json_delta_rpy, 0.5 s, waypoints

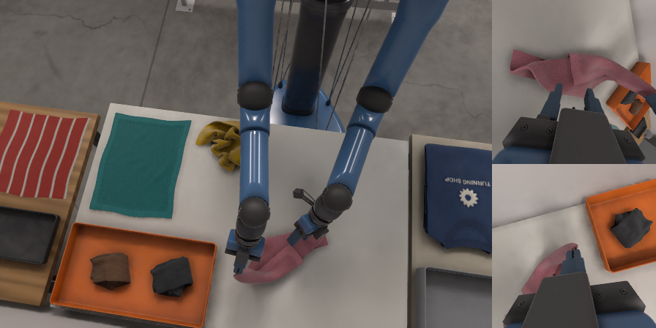R 793 -163 984, 56 -11 -82, -11 -99 6, 3. L 680 0 921, 41 -31 -86, 49 -72 49, 44. Base. Camera 833 -123 2039, -31 -6 -95, -14 99 -1

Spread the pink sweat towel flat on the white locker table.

{"right": {"position": {"x": 0.0, "y": 0.3, "z": 0.6}, "rotation": {"roll": 0.0, "pitch": 0.0, "yaw": 0.1}, "grip": 0.00}, "left": {"position": {"x": 9.7, "y": 2.9, "z": -16.7}, "rotation": {"roll": -18.3, "pitch": 1.6, "yaw": 5.5}, "grip": 0.38}, "base": {"forward": 0.0, "left": -0.2, "turn_left": 0.0}}
